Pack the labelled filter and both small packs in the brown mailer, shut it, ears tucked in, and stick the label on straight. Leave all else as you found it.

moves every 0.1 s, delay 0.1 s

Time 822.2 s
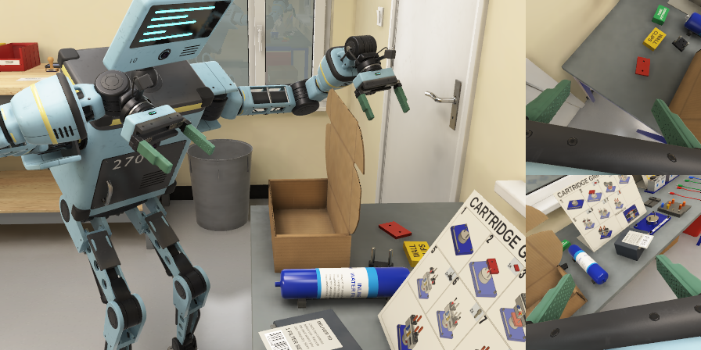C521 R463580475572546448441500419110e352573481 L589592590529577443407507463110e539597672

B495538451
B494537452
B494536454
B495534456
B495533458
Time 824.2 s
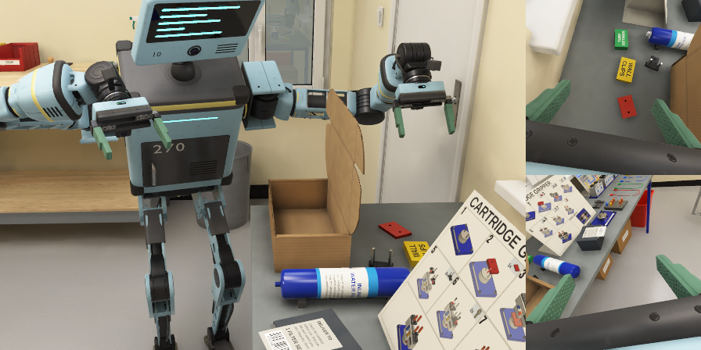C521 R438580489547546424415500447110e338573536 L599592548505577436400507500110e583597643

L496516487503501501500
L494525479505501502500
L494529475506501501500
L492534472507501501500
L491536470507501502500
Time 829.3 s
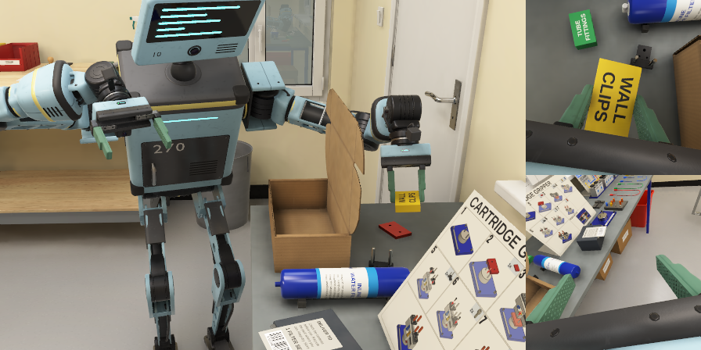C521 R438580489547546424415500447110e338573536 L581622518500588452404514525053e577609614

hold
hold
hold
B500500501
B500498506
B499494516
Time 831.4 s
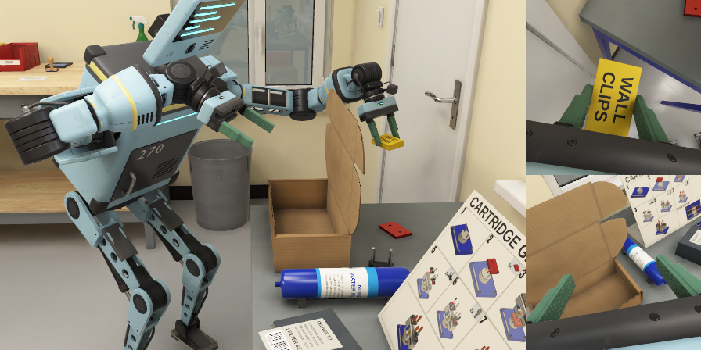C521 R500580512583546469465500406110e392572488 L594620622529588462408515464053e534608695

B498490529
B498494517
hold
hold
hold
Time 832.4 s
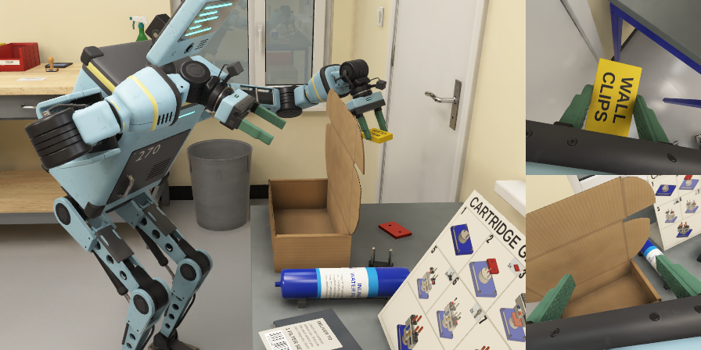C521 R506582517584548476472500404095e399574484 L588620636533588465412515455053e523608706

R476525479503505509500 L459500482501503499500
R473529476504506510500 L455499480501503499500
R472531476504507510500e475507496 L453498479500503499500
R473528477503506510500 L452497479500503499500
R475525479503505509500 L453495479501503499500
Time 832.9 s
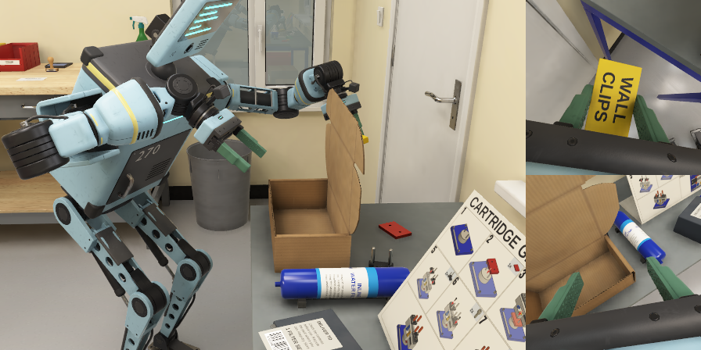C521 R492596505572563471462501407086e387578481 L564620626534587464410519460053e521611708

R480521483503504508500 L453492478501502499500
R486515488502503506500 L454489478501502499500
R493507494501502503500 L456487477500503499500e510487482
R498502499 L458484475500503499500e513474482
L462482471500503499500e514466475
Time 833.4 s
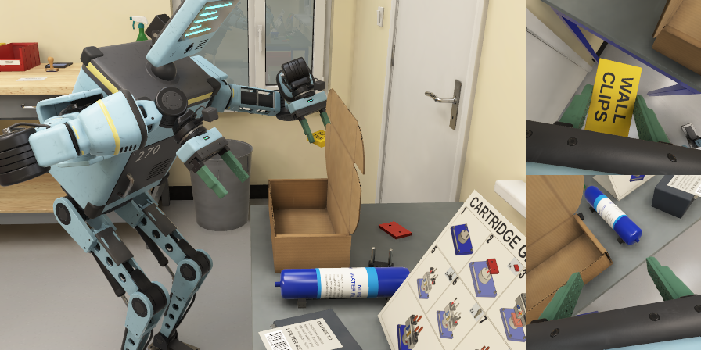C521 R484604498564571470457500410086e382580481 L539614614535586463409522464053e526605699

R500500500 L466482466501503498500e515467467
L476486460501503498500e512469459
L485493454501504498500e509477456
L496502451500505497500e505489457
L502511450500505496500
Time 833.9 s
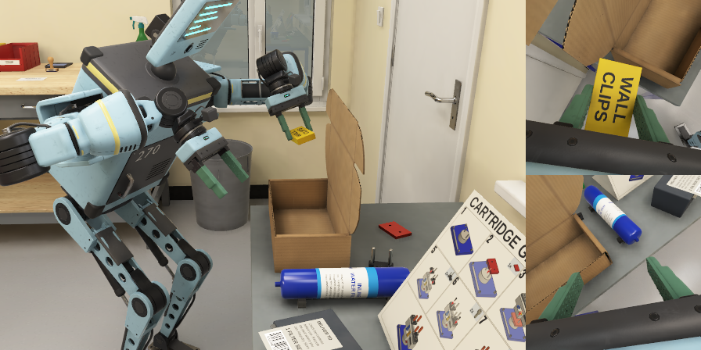C521 R484604498564571470457500410086e382580481 L525607596536586463408526469053e531592682

L506518452501505496500
L507522453501505497500
L508525455500504497500
L509526457500504496500
L508527459500505496500
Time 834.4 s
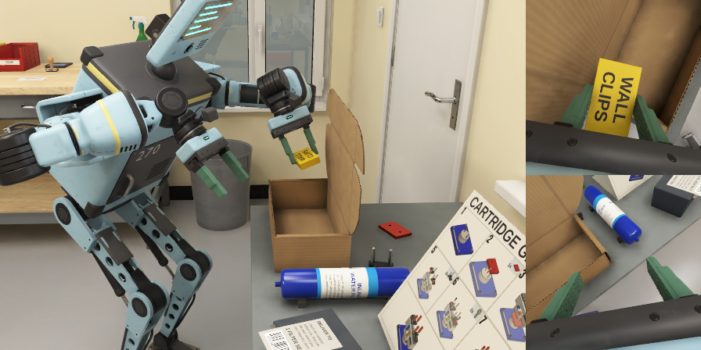C521 R484604499564571470457500410086e382580481 L528617569538584462408532478053e531595660

L507527462500504497500
L506522470500503498500
L505515479500503498500
L503508490
L501503497
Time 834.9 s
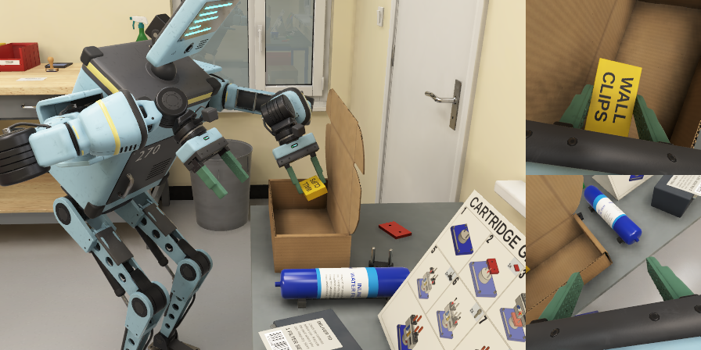C521 R484604498564571470457500410086e382580481 L531630550540582460408537485053e527600646

hold
hold
L501508500
L502517500
L503523500500501500500
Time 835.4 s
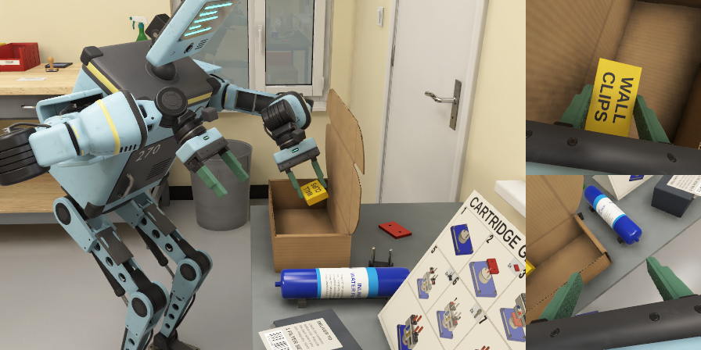C521 R484604499564571470457500410086e382580481 L531634550540582459408537485053e527602647

L503524500
L503522500
L502520500
L502517500
L502514501
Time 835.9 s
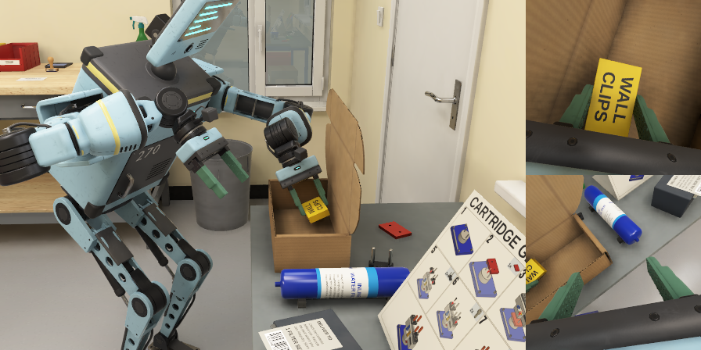C521 R484604499564571470457500410086e382580481 L533645550540582459408537486053e526609648

L501508501
L500503500
hold
hold
L499500500500500500515
L499500500500500500511
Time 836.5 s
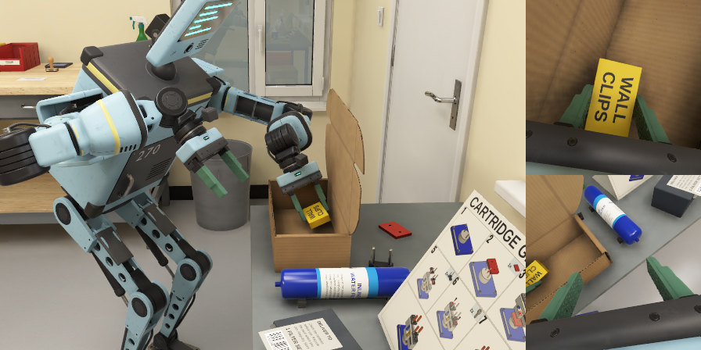C521 R484604499564571470457500410086e382580481 L533647550540582459408537486055e526610649

hold
hold
hold
hold
L499489501
L498476502
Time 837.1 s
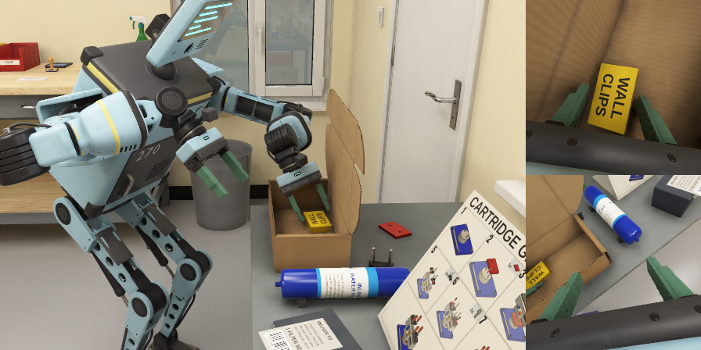C521 R484604499564571470457500410086e382580481 L533647550540582459408537486064e526610649

L496464502
L495456501e504474498
L493453505500498501500
L492455513499495501500
L490469530498490502500
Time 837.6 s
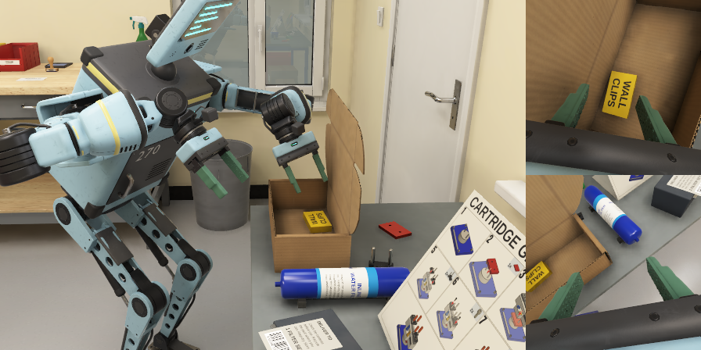C521 R484604498564571470457500410086e382580481 L529623554540582459409536482064e528597648

L490484545496485504500
L491492553496484505500
L492494554496484504500
L496495554496483504500e504491540
L503496554497483505500e503487547
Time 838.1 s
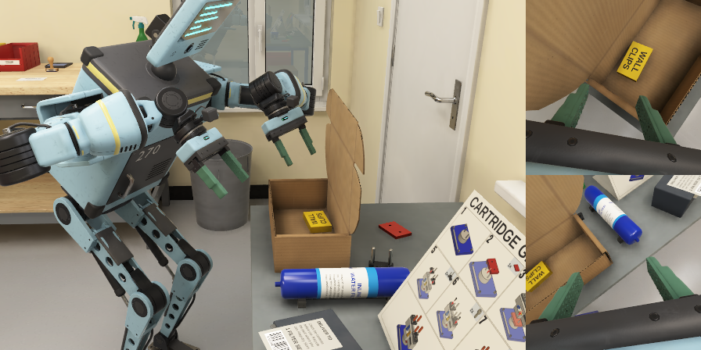C521 R484604499564571470457500410086e382580481 L525617578545582464414528457064e531597662

L513497553497484505500
L524498549497485504500
L534500544497486504500
L539500537497488503500
L544500533498489503500
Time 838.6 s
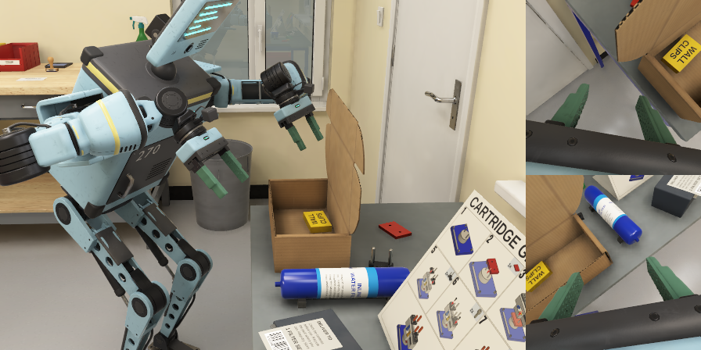C521 R484604499564571470457500410086e382580481 L537615604548583472428518433064e530595688

L546500530498490502500
L547499529498490502500e491496526
L547499528498490502500e493496519
L548499527498490502500e494499515
L548499526497491502500
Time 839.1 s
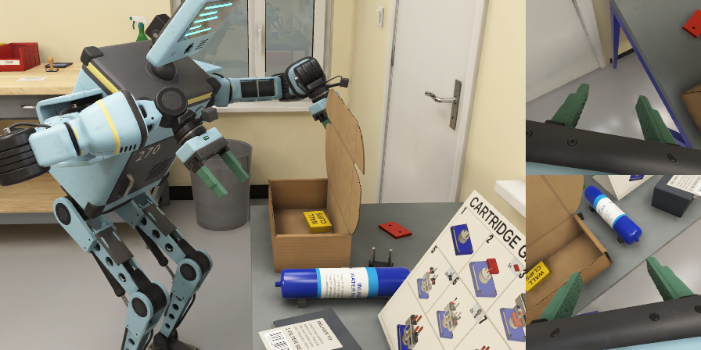C521 R484604499564571470457500410086e382580481 L566615622548585479443512419064e525594705

L548498525497491502500
L547499525498490502500
L547499524498491501500
L545499523498492501500
L535499519498493501500
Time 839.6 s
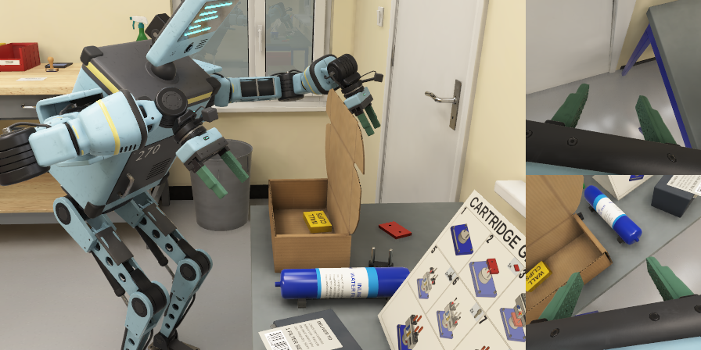C521 R484604499564571470457500410086e382580481 L592615635548586483457505410064e525594705

L524499513499495501500
L513499505500497500500
L504499501
hold
hold
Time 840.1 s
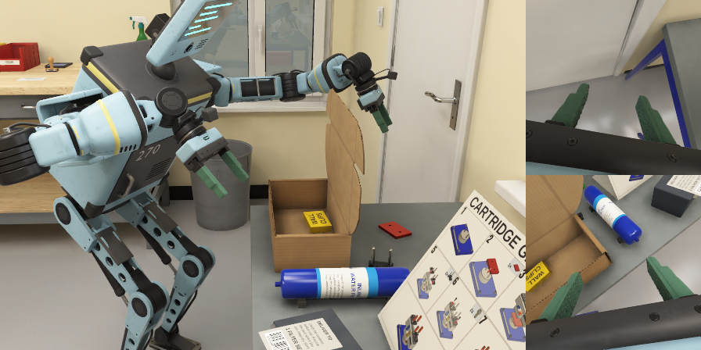C521 R484604498564571470457500410086e382580481 L598614639548586484462504408064e526594703

hold
B500502497
B500505492
B501509486
B501512480
B501515474
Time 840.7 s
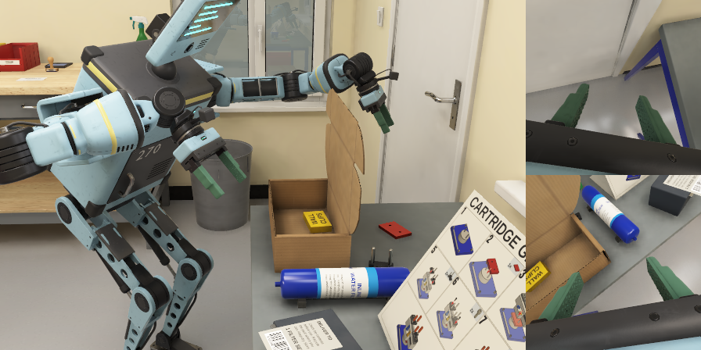C521 R482604498563571468454500411086e378580485 L600614635547586483459505409064e531594701

B501518469
B501521464
B502524459
B503527455
B503529450
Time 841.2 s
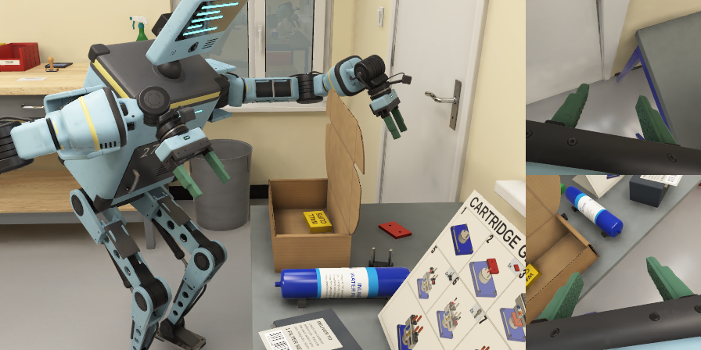C521 R471604497559571461444500417086e368580495 L605614619545586478449505414064e543594693

B502531448
B503533444
B503535441
B504536439
B504537438
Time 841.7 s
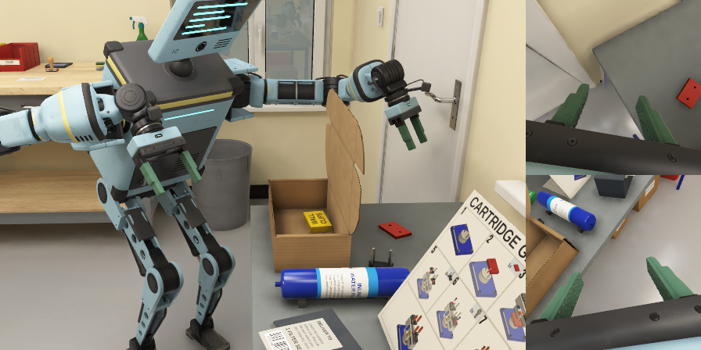C521 R454604499549571449428500431086e352580518 L610614590539586469432504427064e564594675

B504537436
B504538435
B504538435
B503538436
B503538435
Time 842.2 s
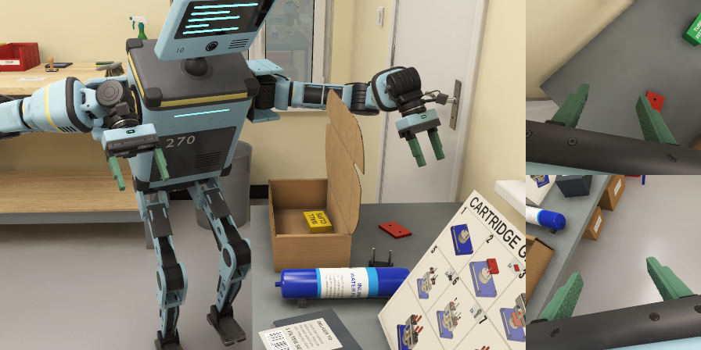C521 R432604506534571438412500452086e338580555 L607614552530586459415504447064e587594644

B504537437
B504536439
B503534442
B503532445
B503530449
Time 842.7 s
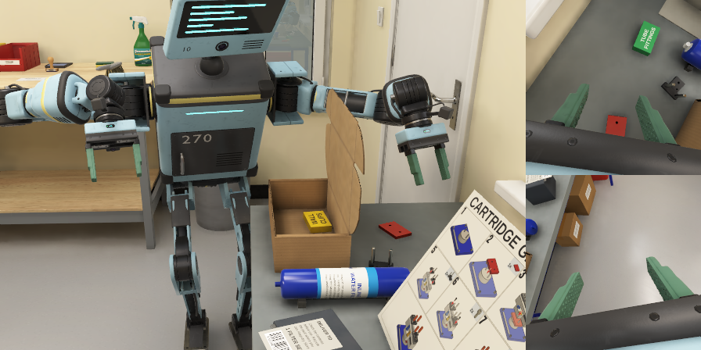C521 R415604516518571432403500474086e335580586 L595614521519586454405504469064e598594615

B502528452
B502526455
B502523461
B502520466
B501517471
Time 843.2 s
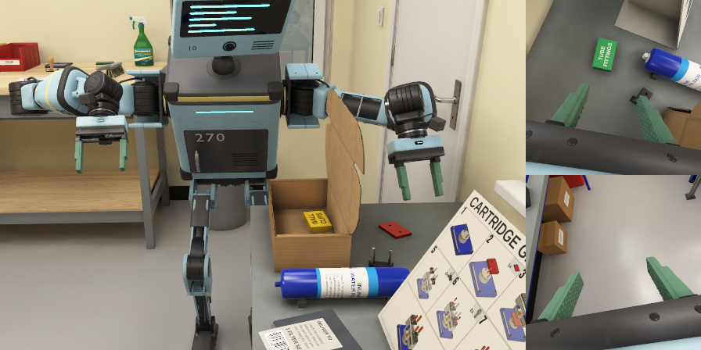C521 R405604526507571430400500491086e337580607 L583614500511586451401504485064e601594594

B501514476
B500511482
B500507488
B500504493
hold
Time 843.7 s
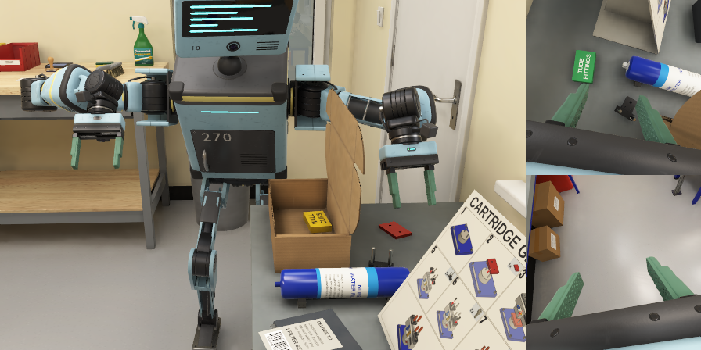C521 R401604531502571429400500498086e339580615 L577614492508586450400504492064e602594586

hold
hold
L507505498500499500516
L515511497500498501500
L523517495501497502500
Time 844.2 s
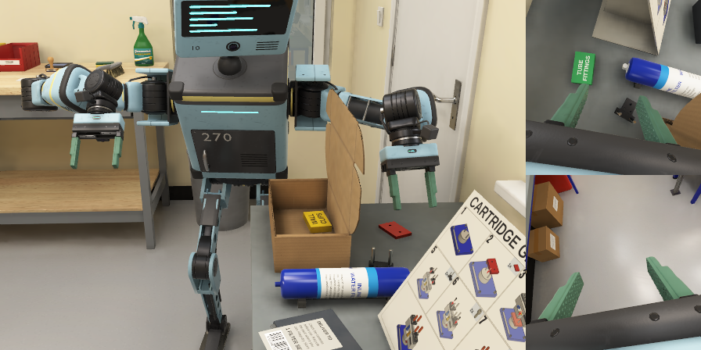C521 R400604531501571429400500498086e339580615 L579616491508586450400504492072e602594586

L528520493501496502500
L530523493500496502500
L529522493500496502500
L523517494500496501500
L516511496500498501500
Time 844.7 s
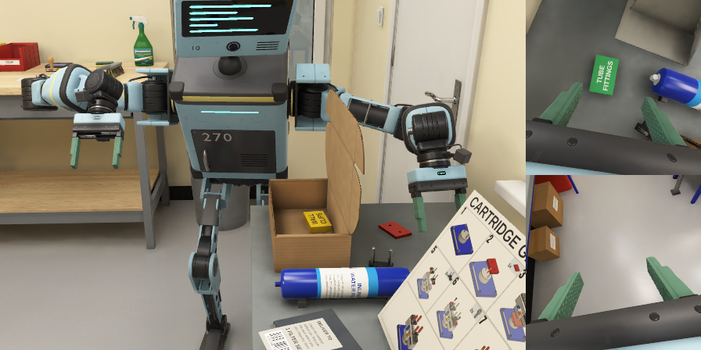C521 R400604531501571429400500498086e339580615 L594627488508587452401500484080e603597588

L508506499
hold
hold
hold
hold
L502509496
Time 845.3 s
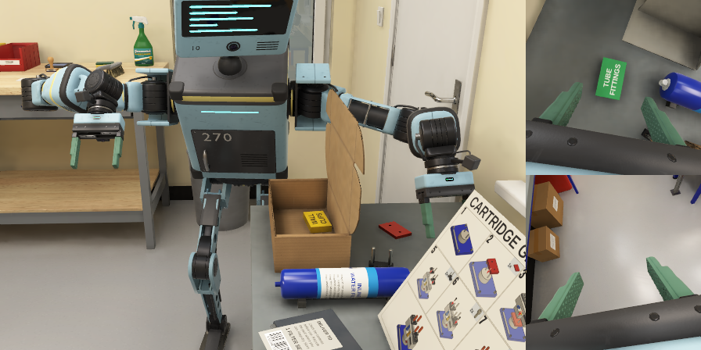C521 R400604531501571429400500498086e339580615 L596629487508588452401500483080e603598588

L503520493
L503532489
L503537487
L503535487
L502529489
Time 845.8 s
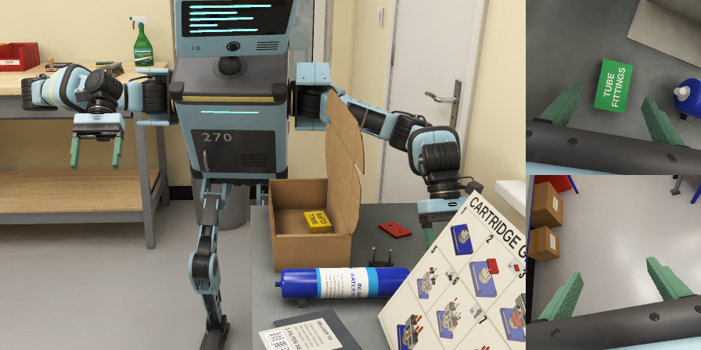C521 R400604531501571429400500498086e339580615 L598645481508588452401500484080e599604584

L502523491
L502518493
L501510495
hold
hold
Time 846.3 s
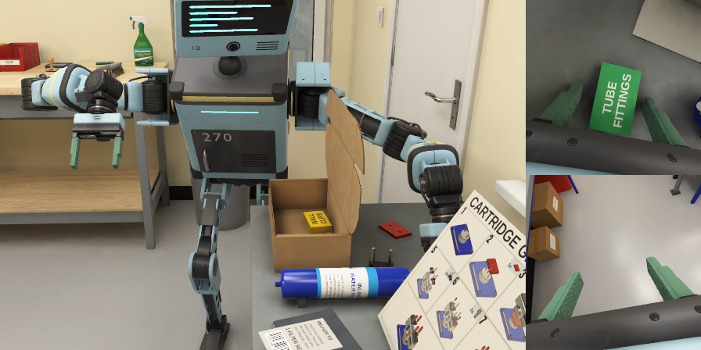C521 R400604531501571429400500498086e339580615 L599653478508588452401500484080e596607581

hold
L500500500500499500460
L500501500500499500460
L499500500500500500460
L500500500500500500460
L500500500500500500490
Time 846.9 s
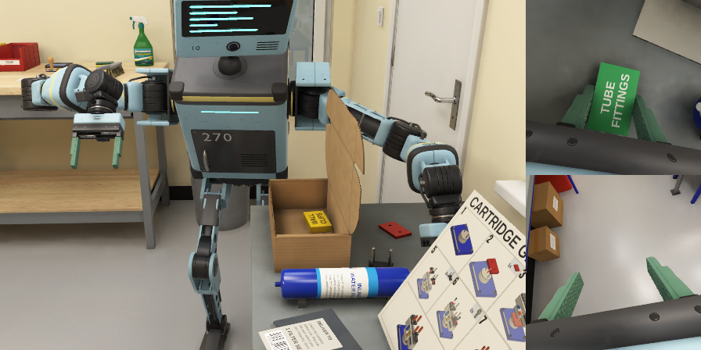C521 R400604531501571429400500498086e339580615 L599653478508588452401500483049e596607581

L500500500500500500490
L500500500500500500490
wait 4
L499489500
L498476501500502500500
L491467505499507499500
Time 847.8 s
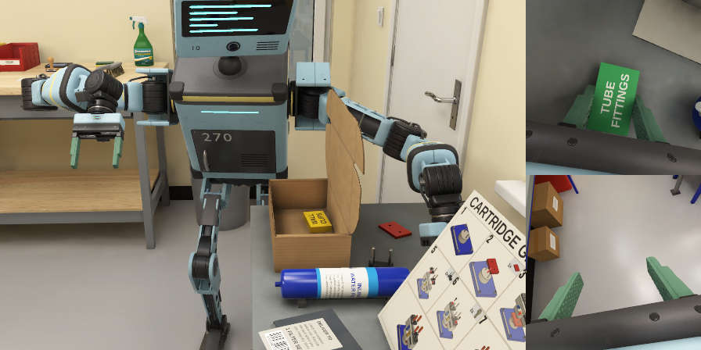C521 R400604531501571429400500498086e339580615 L599650478508587452401500483049e596605581

L482464508499513498500
L477462510498517498500
L475463511498518498500
L474465512499518498500
L476467511499517499500
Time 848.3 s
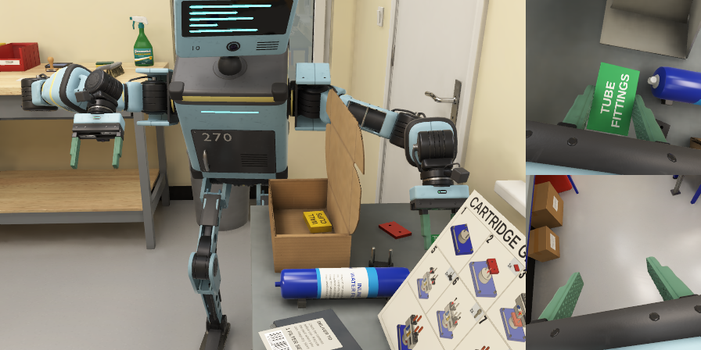C521 R400604531501571429400500498086e339580615 L588630483498586449401504510049e602599586

L481475509499514499500
L487482506499510499500
L493491503499505500500
hold
hold
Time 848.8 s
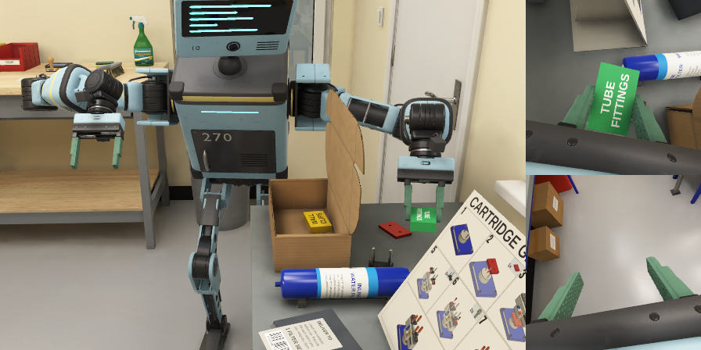C521 R400604531501571429400500498086e339580615 L580620487490585448404506529049e603597587

hold
hold
L499500500
L499500499
hold
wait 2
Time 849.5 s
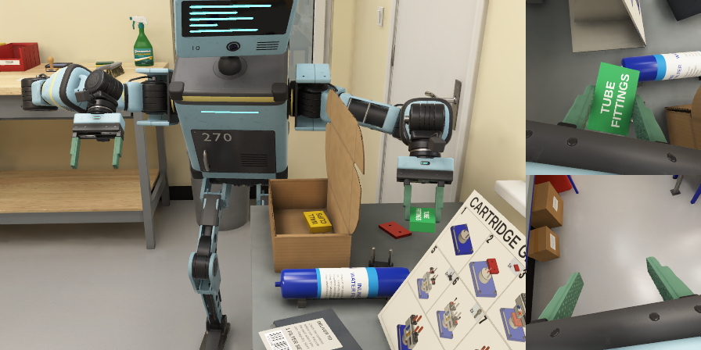C521 R400604531501571429400500498086e339580615 L580620486489585448404505529049e602597586

hold
B500498502
B501496505
B501494507
B501493509
B502491512
B502489515
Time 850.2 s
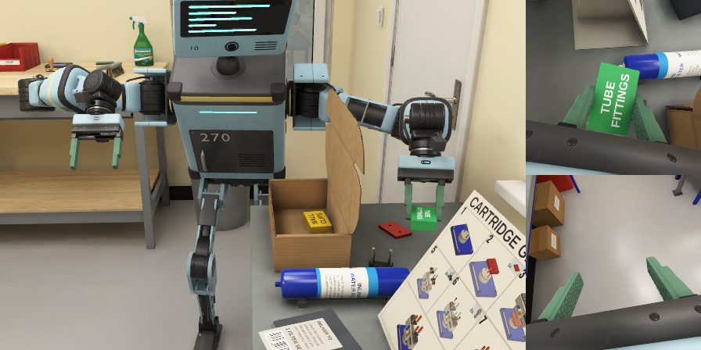C521 R401604529503571429400500496086e337580611 L582620489491585448404505526049e601597590

B503487517
B503485519
B503483521
B503482524
B504480526
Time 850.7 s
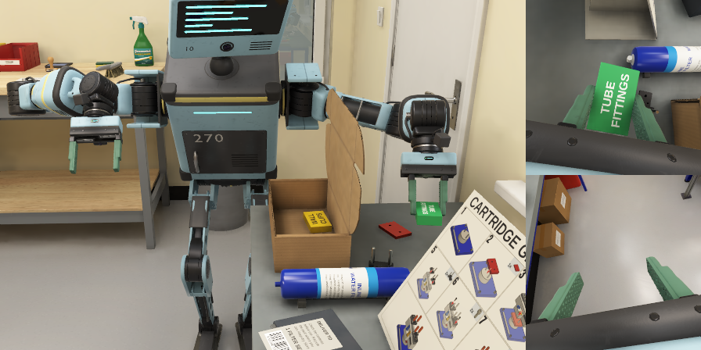C521 R403604524507571430401500490086e334580602 L586620494494585447402505520049e599597596

B505478528
B505477530
B505475532
B505474534
B506472536
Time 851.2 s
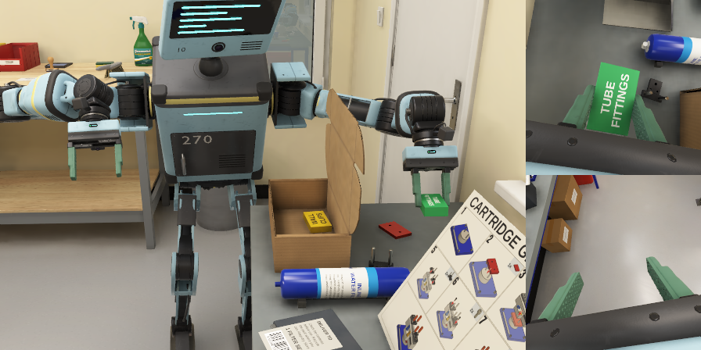C521 R407604513516571431403500477086e329580580 L592620507500585447400505508049e592597611

B506471537
B507470539
B507469541
B507467543
B507466543
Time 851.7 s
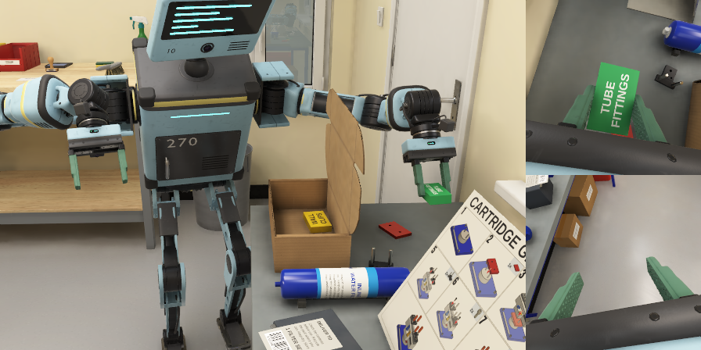C521 R414604501526571435407500463086e327580555 L598620523508585448400505493049e583597626

B508465545
B508465546
B508464547
B508463548
B508462549
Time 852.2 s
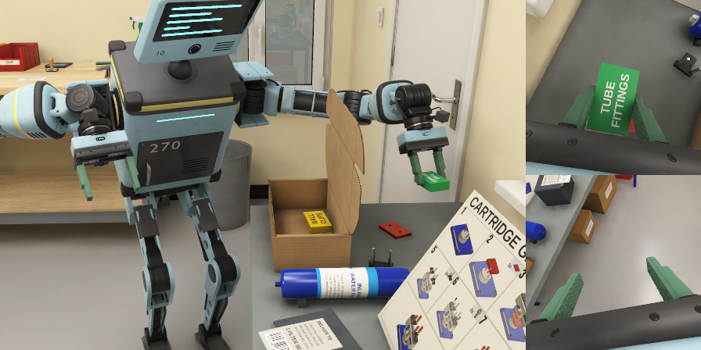C521 R425604489537571440415500447086e330580526 L602620542517585450403505475049e568597641

B508462550
B509461551
B509461550
B509461551
B509460552
